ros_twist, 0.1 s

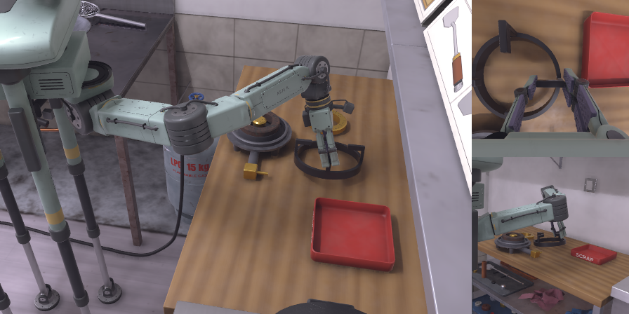R 852 -110 92, 26 -24 -93, -26 -95 18, 47. Base. Camera 495 -1111 912, 8 77 -63, 100 -9 2

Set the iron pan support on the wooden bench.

twist: {linear: {x: -0.010, y: -0.030, z: -0.070}, angular: {x: 0.38, y: -0.13, z: 0.00}}
gripper: {position: 0.037}
cmd_vel: {linear: {x: 0.000, y: 0.000}, angular: {z: 0.00}}
